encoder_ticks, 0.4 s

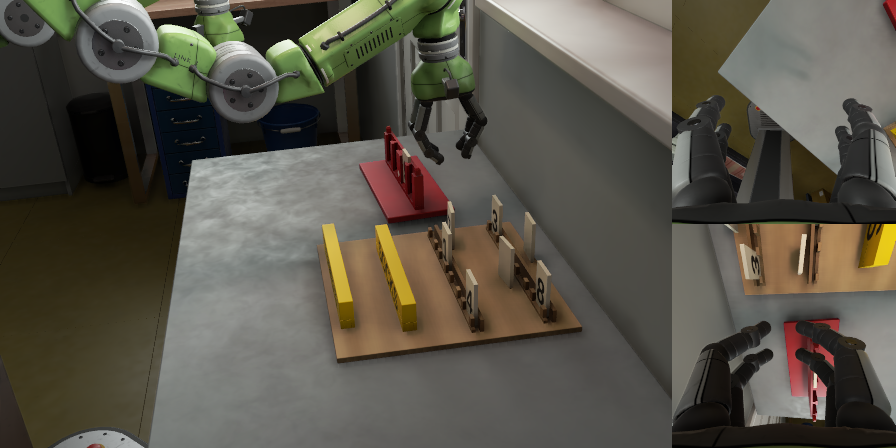R joints 33 34 15 65 124 140 -42, 543 -515 928, 5 -8 -100, -69 72 -9, 27, tips 19 -22 146, 18 21 147, -18 21 146, -18 -22 147. L joints -34 5 79 25 127 139 -109, 483 -78 973, 0 0 -100, 0 -100 0, 126, tips 18 74 147, 18 -74 147, -18 -74 147, -18 74 147. Torso joints 728. Base. Camera -406 -1087 1389, 67 58 -47, 62 -78 -8
2429,2432,2216,2792,3460,3637,1573,27,19,-22,146,18,21,147,-18,21,146,-18,-22,147,1657,2101,2943,2335,3488,3633,807,126,18,74,147,18,-74,147,-18,-74,147,-18,74,147,728,0,0,2048

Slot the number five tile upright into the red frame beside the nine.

2542,2468,2173,2783,3575,3483,1584,27,19,-22,146,18,21,146,-18,22,146,-18,-22,146,1657,2101,2943,2335,3488,3633,807,126,18,74,147,18,-74,147,-18,-74,147,-18,74,147,728,0,0,2048
